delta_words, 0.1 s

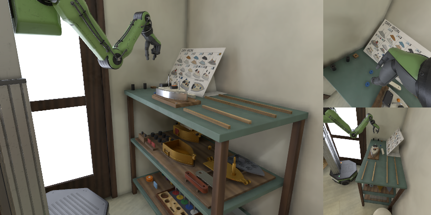R -61 36 1247, -13 99 6, 70 5 71, 18, tips 15 24 125, 15 69 125, 7 44 74, -10 40 66. Base. Camera 1050, 0 26 97, 100 1 0

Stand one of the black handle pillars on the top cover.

R right 0 tipaway 0t500500500i500500500m499500500r500501499 B500500564
